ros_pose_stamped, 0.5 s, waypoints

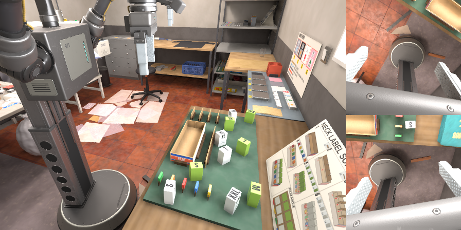R 518 -362 513, 0 0 -100, 0 -100 0, 110. L 551 188 568, 0 0 -100, 0 -100 0, 110. Base. Camera 606 -857 648, -4 86 -51, 100 4 -1
right_pose: {position: {x: 0.5175, y: -0.3625, z: 0.5135}, orientation: {x: 1.000, y: 0.000, z: 0.000, w: 0.001}}
right_gripper: {position: 0.1100}
left_pose: {position: {x: 0.5509, y: 0.1881, z: 0.5683}, orientation: {x: 1.000, y: 0.000, z: 0.000, w: 0.001}}
left_gripper: {position: 0.1100}
base: {forward: 0.0000, left: 0.0000, turn_left: 0.000}

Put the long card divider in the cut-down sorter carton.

right_pose: {position: {x: 0.5184, y: -0.3632, z: 0.5120}, orientation: {x: 1.000, y: 0.000, z: 0.000, w: 0.000}}
left_pose: {position: {x: 0.5510, y: 0.1861, z: 0.5683}, orientation: {x: 1.000, y: 0.000, z: 0.000, w: 0.000}}
base: {forward: 0.1197, left: -0.0173, turn_left: -0.294}
